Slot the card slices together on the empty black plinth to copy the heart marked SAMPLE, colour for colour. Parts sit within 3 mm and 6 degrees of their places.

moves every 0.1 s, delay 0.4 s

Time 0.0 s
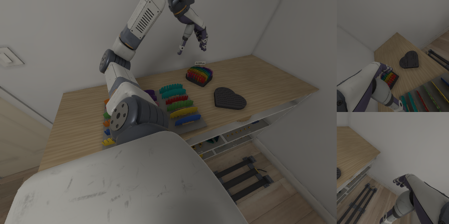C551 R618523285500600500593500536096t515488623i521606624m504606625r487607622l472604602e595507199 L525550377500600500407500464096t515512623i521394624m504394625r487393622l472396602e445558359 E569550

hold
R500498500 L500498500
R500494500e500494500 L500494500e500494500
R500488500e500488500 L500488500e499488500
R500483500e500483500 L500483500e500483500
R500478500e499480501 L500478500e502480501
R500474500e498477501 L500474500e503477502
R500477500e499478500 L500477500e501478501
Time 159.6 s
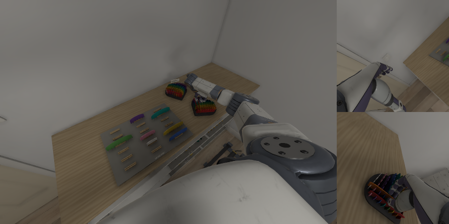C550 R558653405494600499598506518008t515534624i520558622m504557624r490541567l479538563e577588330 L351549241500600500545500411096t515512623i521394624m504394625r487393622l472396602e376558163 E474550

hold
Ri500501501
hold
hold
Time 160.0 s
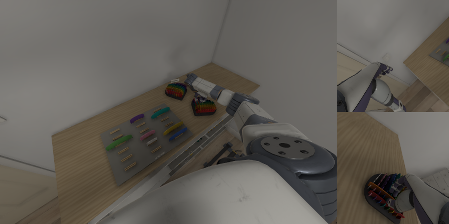C550 R558653405494600499598506518015t515534624i521565624m504563624r490541567l479538563e577588330 L351549241500600500545500411096t515512623i521394624m504394625r487393622l472396602e376558163 E474550

R500493500
R499485499500498500500
R493483492500489500500e517491497
R486486484500480499500e524491493
R481492477501475499500
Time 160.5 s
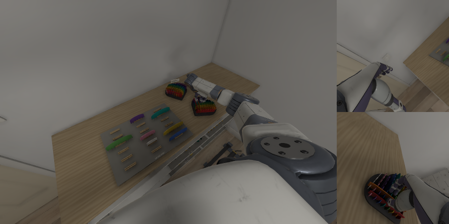C551 R558653405494600499598506518016t515535625i521566626m504566625r490541567l479538563e578587330 L351549241500600500545500411096t515512623i521394624m504394625r487393622l472396602e376558163 E474550

R477499473501472500500
R475502473500472500500
R475503473500472500500
R475503473500472500500
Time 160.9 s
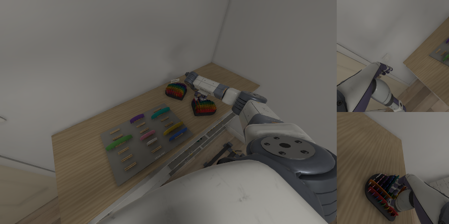C551 R554646400496600499593505537016t515535625i521566626m504566625r490541567l479538563e587584327 L351549241500600500545500411096t515512623i521394624m504394625r487393622l472396602e376558163 E474550

R476503472500472500500
R476502473501472500500
R475502473501472500500e512492494
R476502473500473501500
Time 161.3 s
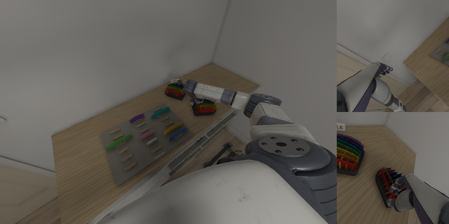C551 R542647386497600498565504576016t515535625i521566626m504566625r490541567l479538563e595583322 L351549241500600500545500411096t515512623i521394624m504394625r487393622l472396602e376558163 E474550

R476502473500472500500
R475503473500472500500
R476502473501473500500
R476502473501473500500
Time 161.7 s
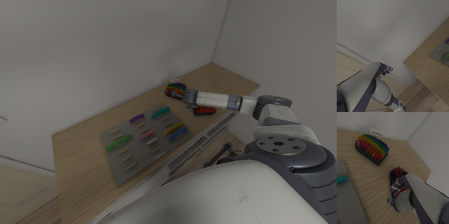C550 R532648376499600498533502594016t515535625i521566626m504566625r490541567l479538563e600580320 L351549241500600500545500411096t515512623i521394624m504394625r487393622l472396602e376558163 E474550

R476502473501472500500
R476503473500472500500
R477502474500473501500
R479501477500477501500
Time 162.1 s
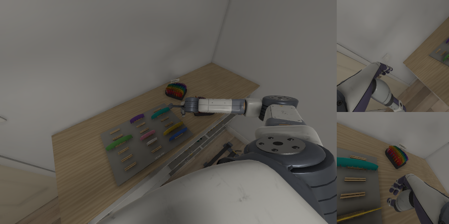C550 R520649363500600499486501599016t515535625i521566626m504566625r490541567l479538563e602580318 L351550241500600500545500411096t515512623i521394624m504394625r487393622l472396602e376558163 E474550

R484502482500484500500
R491501490500492500500e499498503
hold
hold
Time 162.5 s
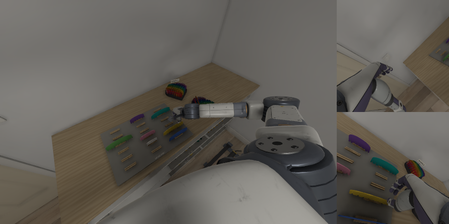C550 R511650353500600500452500588016t515535625i521566626m504566625r490541567l479538563e603580317 L351550241500600500545500411096t515512623i521394624m504394625r487393622l472396602e376558163 E474550

R500500500500500500500
R500501500
R500507500
R500513500499500501500
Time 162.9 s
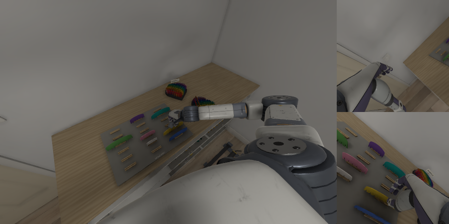C551 R508650349500600500443500582016t515535625i521566626m504566625r490541567l479538563e602579318 L351549241500600500545500411096t515512623i521394624m504394625r487393622l472396602e376558163 E474550

R500513501
R500509501
R500505501
hold
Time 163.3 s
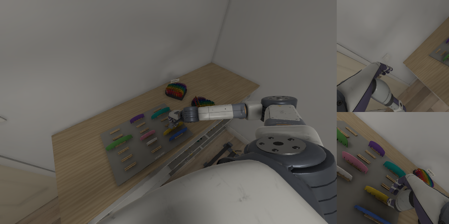C550 R508653349500600500443500582016t515535625i521566626m504566625r490541567l479538563e602581318 L351549241500600500545500411096t515512623i521394624m504394625r487393622l472396602e376558163 E474550

hold
R500500500t501508498i500496500m500496500
Ri500492498m500496501
Ri500492498m500496501
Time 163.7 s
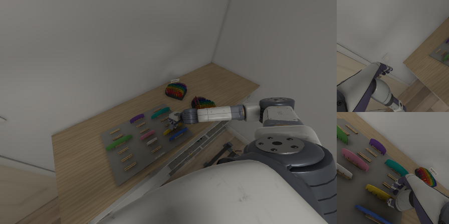C550 R508655349500600499443500582016t515535625i521566626m504566625r490541567l479538563e601582318 L351549241500600500545500411096t515512623i521394624m504394625r487393622l472396602e376558163 E474550

Ri500492497m500496500
Rt500505499i500493498m500494499
Ri500494498m500494499
Ri500495499m500494499
Ri500494498m500495498
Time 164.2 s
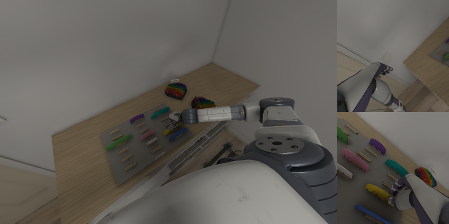C550 R508655349500600499443500582003t516541623i521558623m504561626r490541567l479538563e601582318 L351549241500600500545500411096t515512623i521394624m504394625r487393622l472396602e376558163 E474550

Ri499494498m501494498
Ri499493497m501493497
Rt499505499i499492497m501493497
Rm500492496
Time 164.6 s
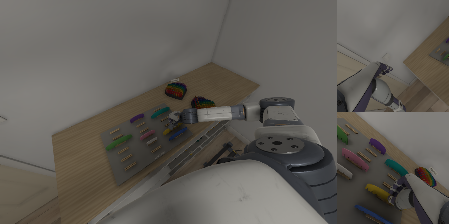C550 R508655349500600499443500582000t516542624i522555623m504555625r490541567l479538563e601582318 L351549241500600500545500411096t515512623i521394624m504394625r487393622l472396602e376558163 E474550

R500499500
R500492500
R501485501500502500500
R508481508500511500500
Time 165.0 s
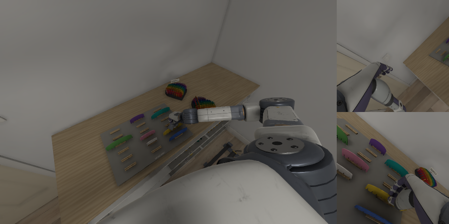C550 R508655349500600499443500582000t516539625i521552623m504552624r490541567l479538563e601582318 L351549241500600500545500411096t515512623i521394624m504394625r487393622l472396602e376558163 E474550

R516481517499522500500
R522486523499527500500
R526492526498529501500
R527495528498529501500
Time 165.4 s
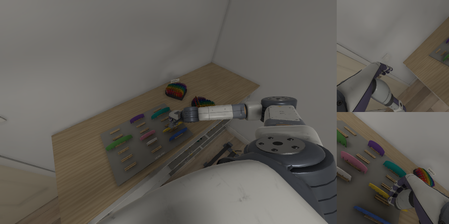C550 R511649352499600499452500588000t515538625i521552622m504551623r490541567l479538563e603580318 L351549241500600500545500411096t515512623i521394624m504394625r487393622l472396602e376558163 E474550

R527494528499529500500e498496504
R527494528499529500500
R527494528499529500500
R526494527498529500500
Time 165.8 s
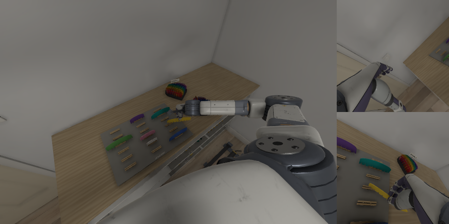C550 R520645361498600497488502599000t515538625i521552622m504551623r490541567l479538563e604578317 L351549241500600500545500411096t515512623i521394624m504394625r487393622l472396602e376558163 E474550

R527494527498530500500
R527495528499529500500
R526495527499528500500
R527494527498529500500
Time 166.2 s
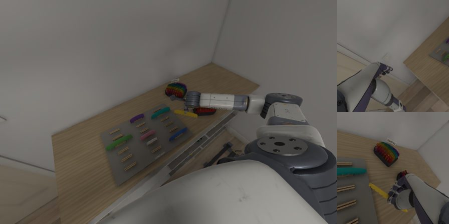C550 R532642374495600497532505595000t515538625i521552622m504551623r490541567l479538563e602578319 L351549241500600500545500411096t515512623i521394624m504394625r487393622l472396602e376558163 E474550

R526494527498529500500
R527494528499529500500
R527494528499529500500e483500512
R526497527499528500500e481499513
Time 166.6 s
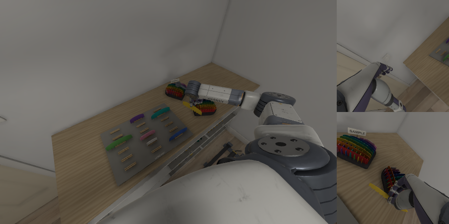C550 R544640385493600496569507572000t515538625i521552622m504551623r490541567l479538563e598579322 L351549241500600500545500411096t515512623i521394624m504394625r487393622l472396602e376558163 E474550

R526499527499528500500
R522502523499523500500
R518504518499517500500
R510503509500509500500
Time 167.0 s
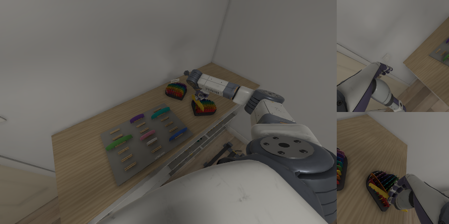C550 R555638398491600498593509535000t515538625i521552622m504551623r490541567l479538563e590580327 L351549241500600500545500411096t515512623i521394624m504394625r487393622l472396602e376558163 E474550

hold
R500500500
R500500500
R500501500
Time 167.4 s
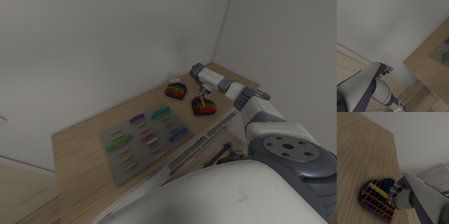C551 R563639405490599498599511509000t515538625i521552622m504551623r490541567l479538563e583581331 L351549241500600500545500411096t515512623i521394624m504394625r487393622l472396602e376558163 E474550

R501503500502496505500
R503505500504493509500
R504505499504495507500
R502505499
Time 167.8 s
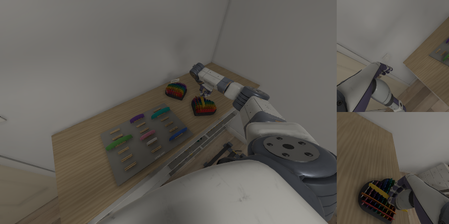C550 R563639405490599499599510509000t515538625i521552622m504551623r490541567l479538563e583581331 L351549241500600500545500411096t515512623i521394624m504394625r487393622l472396602e376558163 E474550

R500505500500500501500
R499506501
R499506500
R500506500
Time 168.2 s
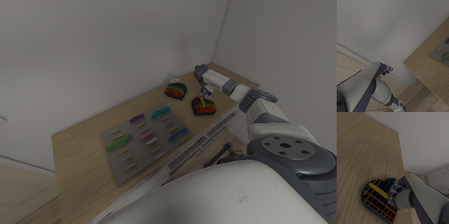C550 R563641405481598503597519516000t515538625i521552622m504551623r490541567l479538563e588581328 L351549241500600500545500411096t515512623i521394624m504394625r487393622l472396602e375558163 E474550

R500506500
R500506500
R500505500
R500505500
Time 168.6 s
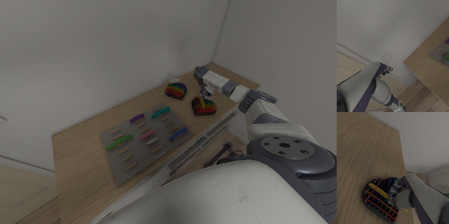C551 R563644405480598502597519516000t515538625i521552622m504551623r490541567l479538563e588582327 L351549241500600500545500411096t515512623i521394624m504394625r487393622l472396602e376558163 E474550

R500506500
R500506500
R500506500
R500506500
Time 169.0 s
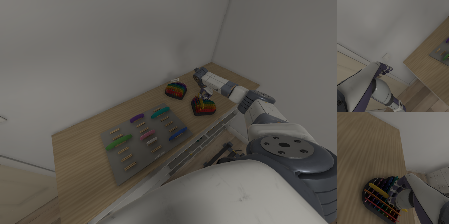C551 R563646405480598502597519516000t515538625i521551622m504551623r490541567l479538563e587583327 L351549241500600500545500411096t515512623i521394624m504394625r487393622l472396602e376558163 E474550

R500505500
R500505500
R500506500
R500506500
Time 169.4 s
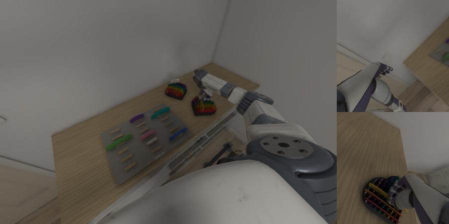C550 R563649405480598502597519516000t515538625i521551622m504551623r490541567l479538563e586584327 L351549241500600500545500411096t515512623i521394624m504394625r487393622l472396602e376558163 E474550

R500504500
R500502500
hold
hold
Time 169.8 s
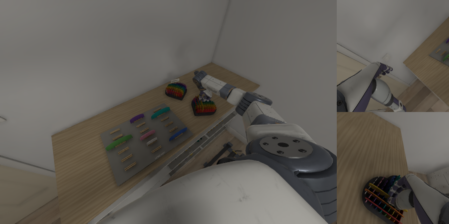C550 R563651405481598502597519516000t515538625i521551622m504551623r490541567l479538563e586585327 L351549241500600500545500411096t515512623i521394624m504394625r487393622l472396602e376558163 E474550

hold
Rt500493500i500504500m500504500
Rt501494499i499504500
Rm501504500
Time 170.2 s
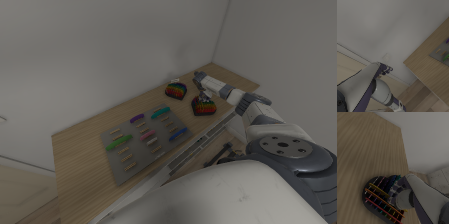C550 R563652405481598502597519516000t515538625i521551622m504551623r490541567l479538563e586585327 L351549241500600500545500411096t515512623i521394624m504394625r487393622l472396602e376558163 E474550

Rt500497500i499504500m500504500
Rt499501501i500506502m500505501
Rt499502500i501507502m500506501
Rt499504500i501508502m500506502
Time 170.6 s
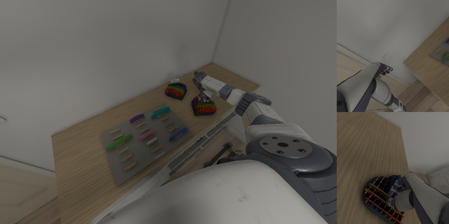C550 R563652405481598502597519516006t516533624i520555622m504554623r490541567l479538563e586585327 L351549241500600500545500411096t515512623i521394624m504394625r487393622l472396602e376558163 E474550

Rt500502499i501506501m500506501
Rt500501500m500506501
Ri500501501
hold
